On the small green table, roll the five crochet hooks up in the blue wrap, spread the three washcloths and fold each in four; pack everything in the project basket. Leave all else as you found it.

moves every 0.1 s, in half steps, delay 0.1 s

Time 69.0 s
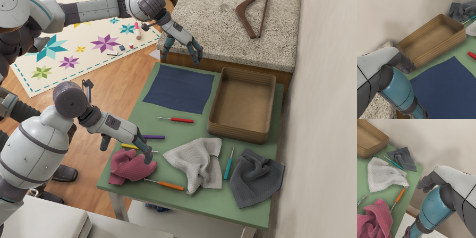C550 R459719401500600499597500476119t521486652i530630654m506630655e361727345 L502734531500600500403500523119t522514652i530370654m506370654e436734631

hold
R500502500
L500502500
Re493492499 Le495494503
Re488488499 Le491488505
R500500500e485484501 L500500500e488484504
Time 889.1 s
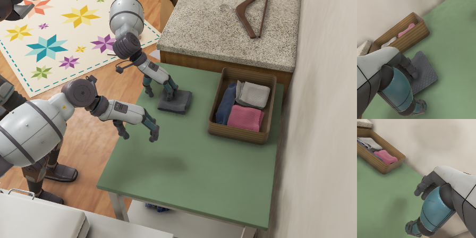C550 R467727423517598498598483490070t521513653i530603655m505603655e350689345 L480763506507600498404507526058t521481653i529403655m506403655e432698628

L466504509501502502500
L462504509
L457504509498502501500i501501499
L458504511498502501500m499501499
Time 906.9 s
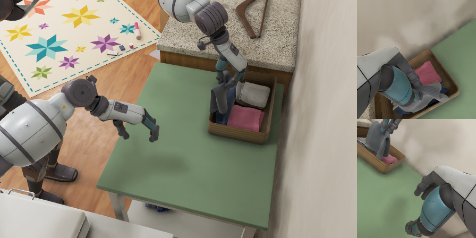C550 R467727423517598498598483490070t521513653i530603655m505603655e350689345 L543720480483598505406482529003t520458654i529434654m507434654e456667576

L482500505
L476498506e496492522
L470498507
L468498508500498500500
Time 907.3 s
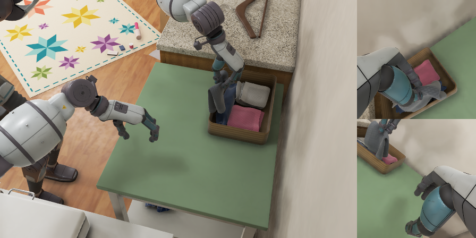C550 R467727423517598498598483490070t521513653i530603655m505603655e350689345 L539720480483598505406483529003t520458654i529434654m507434654e456666579

L470502507
L472502508
L474504507
L473508505
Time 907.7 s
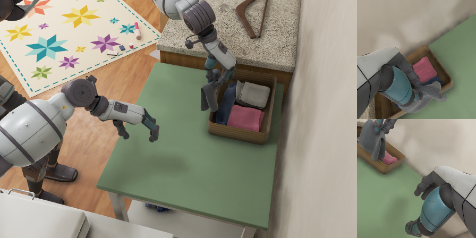C550 R466727423517598498598483490070t521513653i530603655m505603655e350689345 L533720482484599505406483528003t520458654i529434654m507434654e455666584

L476516506
L480522504
L486526503e497506511
L494526501e498506505
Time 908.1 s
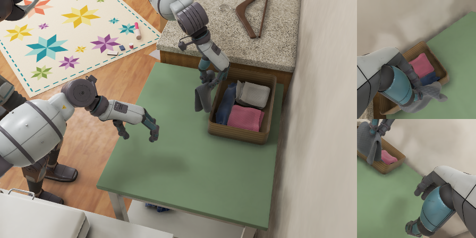C550 R466727423517598498598483490070t521513653i530603655m505603655e350689345 L528723483484599505406483528003t520458654i529434654m507434654e454668588

L504524500e501508497
L514526497e501512493
L522522495
L526522493
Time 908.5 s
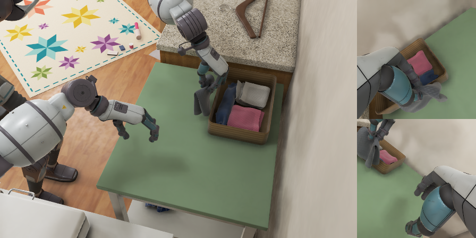C550 R466727423517598498598483490070t521513653i530603655m505603655e350689345 L528728483484599505406483528003t520458654i529434654m507434654e454669588

L528520492
L530514493499500498500
L532510492498500496500
L534510491
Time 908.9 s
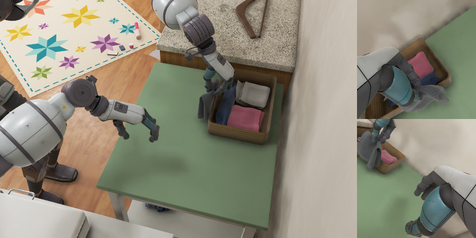C550 R467727423517598498598483490070t521513653i530603655m505603655e350689345 L534732481483598505406483528003t520458654i529434654m507434654e455672583

L535510493498500496500
L536510492e502502478
L536510490500500496500
L536510490500500496500
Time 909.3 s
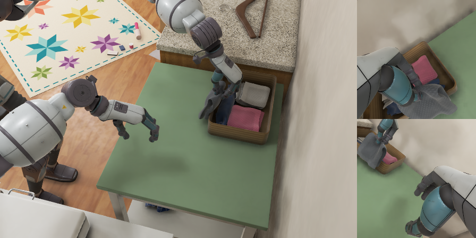C550 R467727423517598498598483490070t521513653i530603655m505603655e350689345 L542735480485599504405485529003t520458654i529434654m507434654e456673578

L536512490
L536512492498500496500
L536512492
L536514492500500496500
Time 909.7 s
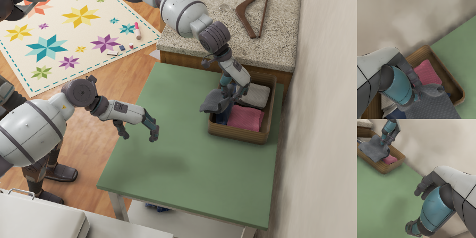C550 R466727423517598498598483490070t521513653i530603655m505603655e350689345 L549737478487599503405486529003t520458654i529434654m507434654e457675571

L534514491499498494500
L532514492
L530514493499500494500
L530516493e498504474
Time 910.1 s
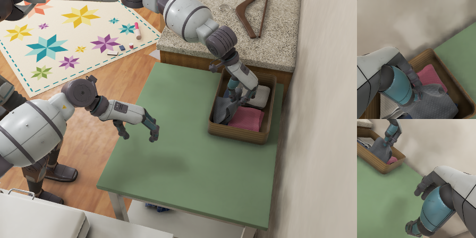C550 R466727423517598498598483490070t521513653i530603655m505603655e350689345 L557740476489599503405489528003t520458654i529434654m507434654e457677564

L528516494499500494500
L528514492499500494500m500507497
L522514495497500495500i500516494
L519512497
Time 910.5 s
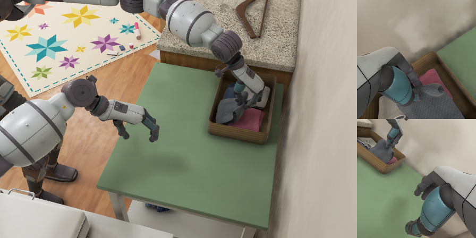C550 R467727423517598498598483490070t521513653i530603655m505603655e350689345 L563743474493600502405492529003t520458654i529433654m506434654e457679558

L512510498500500496500
L507506496t504473491
hold
L500500500
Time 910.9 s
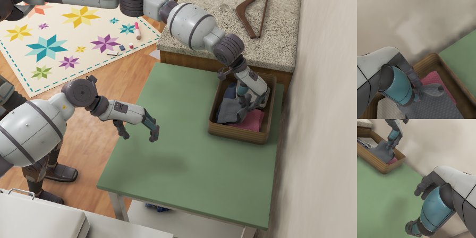C550 R467727423517598498598483490070t521513653i530603655m505603655e350689345 L566745474495600501404495529003t520458654i529434655m506434654e457681556

Li500516493
Lt504473490
Lm500508496
L504502498
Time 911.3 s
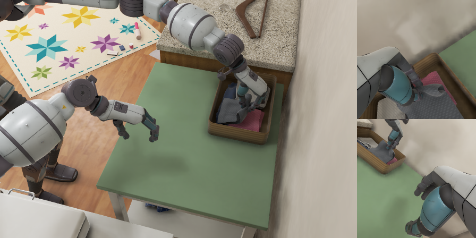C550 R467727423517598498598483490070t521513653i530603655m505603655e350689345 L566745474495600501404495529003t521458654i531434655m506434654e457681556

L508504498
L512510498499500498500
L516512496
L521516493
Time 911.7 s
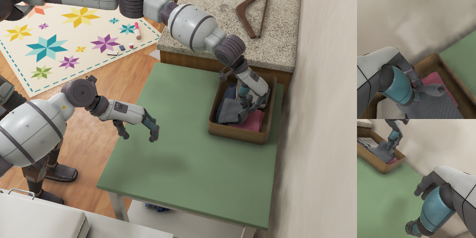C550 R466727423517598498598483490070t521513653i530603655m505603655e350689345 L568746474496600501404495529003t521458654i532434655m505434654e456681554

L524516494499500498500
L524520494
L525520496500500496500
L520518494
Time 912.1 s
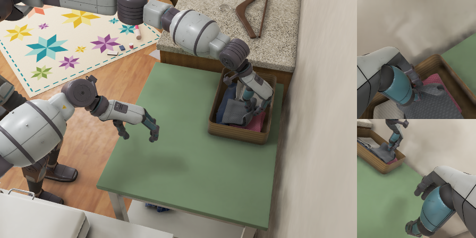C550 R467727423517598498598483490070t521513653i530603655m505603655e350689345 L572749473496600500404496529003t521457654i532434655m505434654e455684545

L516514496
L512510496
L508506498501500497500
hold
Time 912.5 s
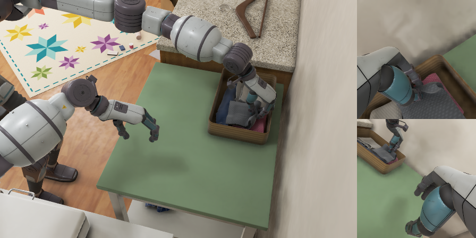C550 R466727423517598498598483490070t521513653i530603655m505603655e350689345 L576753472497600500404497529003t521457654i532434655m505434654e454685535

hold
L500502500499500498500
hold
hold
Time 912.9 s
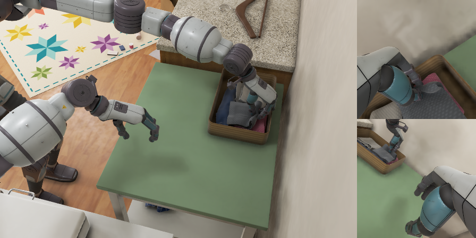C550 R466727423517598498598483490070t521513653i530603655m505603655e350689345 L576753471498600500404498529003t521457654i532434655m505434654e454686536

hold
L500498500
L498498501498500492500t503476492i498514494m501506497
L490500503497500486500t502485496i498507497m501502499e514498586
L488504507494500480500t501497499i498496499m500495500
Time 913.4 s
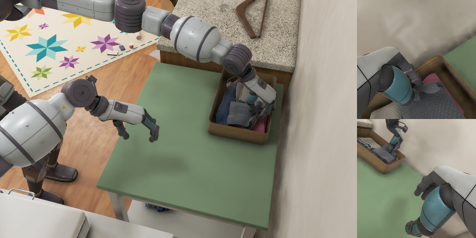C550 R466727423517598498598483490070t521513653i530603655m505603655e350689345 L576753471501600500404501529003t521457654i532434655m505434654e454686539

L488504504491500480500i499497500m500497500
L492504502490500476500t501500500i499495500m500495500
L494502501490500473500t501500500i499498500
L495500503489500472500t501503500i499496499m500494500
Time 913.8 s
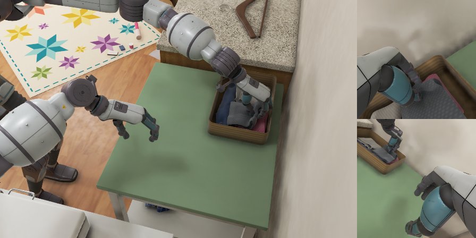C550 R466727423517598498598483490070t521513653i530603655m505603655e350689345 L575753472517599495406517528009t521457653i530427655m506428655e456686557

L496498502489500472500t501501499i500499499m500498499
L496498502491500471500t501504499i500496499m500497499
L497498499491500471500m500500499e491534534
L502496499489500472500t500507500i500496500m500497500
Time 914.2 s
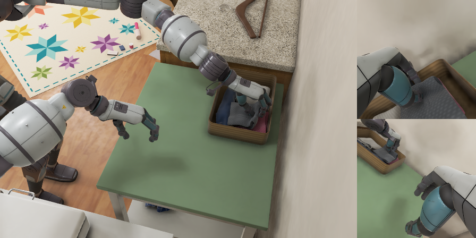C550 R466727423517598498598483490070t521513653i530603655m505603655e350689345 L575752472537592489411538526015t521459653i529424654m506424654e455690569

L504494498490502473500t500506500
L507494501492500477500t500509500i500495500m500494500
L508492498493500479500i500498500m500497500
L512492498495500482500t500508500i500495500m500494500
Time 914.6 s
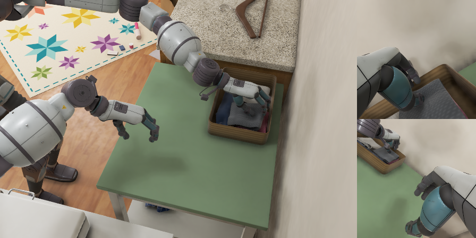C550 R466727423517598498598483490070t521513653i530603655m505603655e350689345 L576750472553583484420555524027t522467653i529419654m506420654e453698574

L516490496496500484500e496520493
L520488496496500488500t500508500i500494500m500494500
L522490495498500492500t500503500
L522486495499500494500t500502500i500494500m500494500
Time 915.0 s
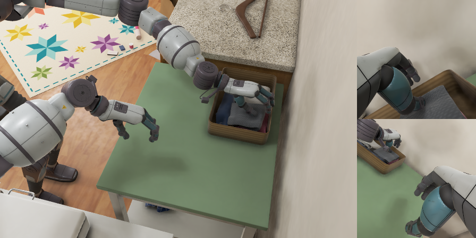C550 R466727423517598498598483490070t521513653i530603655m505603655e350689345 L579748471562577481427564522041t521475653i529414654m506414654e452703573

L519484497t500499501
L509478500t500502501i500494501m500494501
L500474500t500501500i500498500m500498500
L496470500t500504500i500496500m500495500
